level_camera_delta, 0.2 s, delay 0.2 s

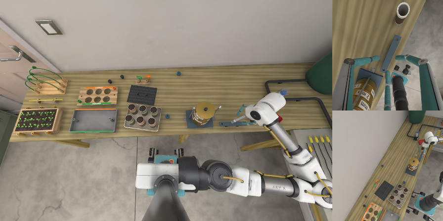R 458 847 264, -1 100 5, -12 5 -99, 55, tips 0 -34 199, 29 17 199, -29 17 200. Base. Camera 961, -1 93 36, 100 1 0

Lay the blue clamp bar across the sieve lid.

R502550489495485498501i500500500m500500500 B500500500
